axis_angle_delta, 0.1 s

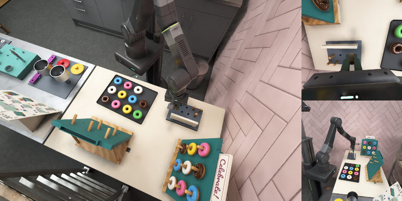R 281 477 143, 5 17 -98, 32 -94 -14, 12. Base. Camera 597 552 888, -32 -26 -91, -60 80 -1

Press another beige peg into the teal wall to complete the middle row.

position: 3.4 -3.9 0.8; rotation: 0.77 -0.59 0.22 5.4; gripper: 0.0
base: 0.0 0.0 0.0
